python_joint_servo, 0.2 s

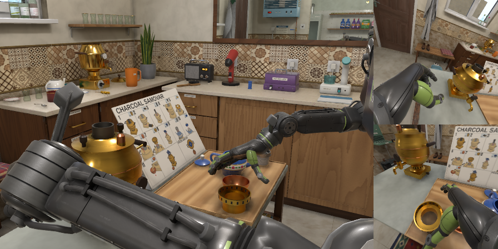R joints -11 50 -16 121 41 -41 51, 391 -197 847, 5 57 -82, 99 -10 -1, 96, tips 15 -36 106, 21 130 107, 4 130 108, -12 131 104, -31 124 85. L joints 44 56 -35 78 105 -49 20, 592 295 1035, 7 -81 -58, -100 -9 0, 24, tips 15 -20 124, 15 -74 125, 7 -44 74, -10 -40 66, -22 -39 59. Torso joints 461. Base. Camera 250 688 1279, 30 -91 -28, -95 -32 0
right.servo_j([-0.184, 0.864, -0.271, 2.111, 0.716, -0.724, 0.896])
right.gripper.move(0.096)
right.move_thumb(0.015, -0.036, 0.106)
right.move_index(0.021, 0.130, 0.107)
right.move_middle(0.004, 0.130, 0.108)
right.move_ring(-0.012, 0.131, 0.104)
right.move_little(-0.031, 0.124, 0.085)
left.servo_j([0.771, 0.982, -0.606, 1.369, 1.832, -0.848, 0.343])
left.gripper.move(0.024)
left.move_thumb(0.015, -0.020, 0.124)
left.move_index(0.015, -0.074, 0.125)
left.move_middle(0.007, -0.044, 0.074)
left.move_ring(-0.010, -0.040, 0.066)
left.move_little(-0.022, -0.039, 0.059)
torso.move(0.461)
base.move(0.000, 0.000, 0.000)

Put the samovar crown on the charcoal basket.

right.servo_j([-0.227, 0.716, -0.145, 2.111, 0.754, -0.834, 0.729])
right.move_thumb(0.014, -0.036, 0.106)
right.move_little(-0.031, 0.125, 0.084)
left.servo_j([0.771, 0.982, -0.606, 1.368, 1.832, -0.848, 0.342])
